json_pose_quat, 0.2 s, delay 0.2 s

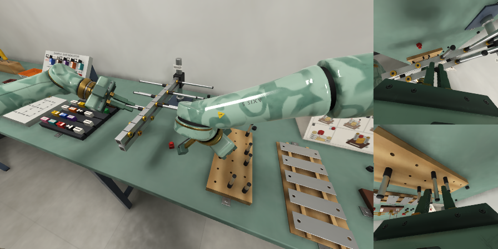R 508 -12 81, 43 -40 -81, 68 73 0, 28. L 538 337 143, 25 -84 -49, 86 -4 50, 9. Base. Head 17 43. Camera 212 24 432, 70 22 -68, 29 -96 0
{"right": {"position": [0.508, -0.012, 0.081], "rotation": [0.285, 0.350, 0.885, -0.113], "gripper": 0.028}, "left": {"position": [0.538, 0.337, 0.143], "rotation": [0.478, 0.701, 0.502, -0.167], "gripper": 0.009}, "base": [0.000, 0.000, 0.000], "head": [0.299, 0.750]}

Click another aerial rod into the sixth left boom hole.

{"right": {"position": [0.508, -0.010, 0.081]}, "left": {"position": [0.539, 0.338, 0.143], "rotation": [0.480, 0.700, 0.501, -0.168], "gripper": 0.000}, "base": [0.000, 0.000, 0.001]}
